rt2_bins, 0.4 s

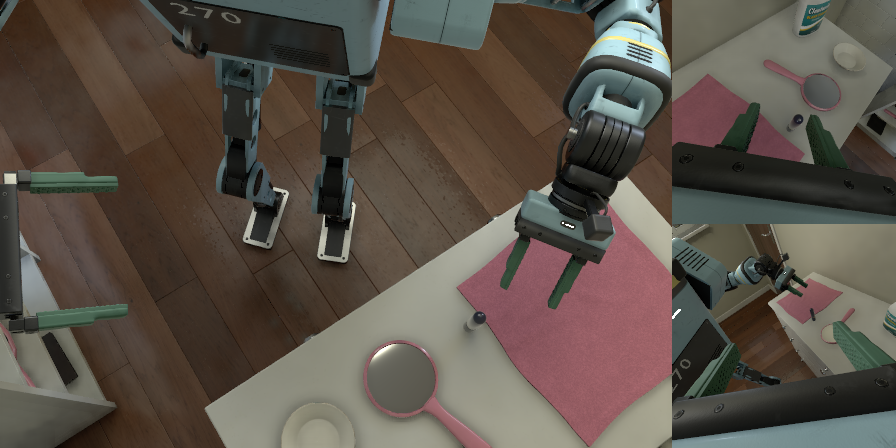R 469 -18 426, -37 84 -40, 93 35 -13, 110. L 349 441 168, 74 -15 -66, -21 -98 -1, 56. Camera 595 221 976, -33 -6 -94, -21 98 1

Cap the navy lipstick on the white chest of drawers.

0 128 128 128 128 128 128 0 125 131 130 128 128 128 125
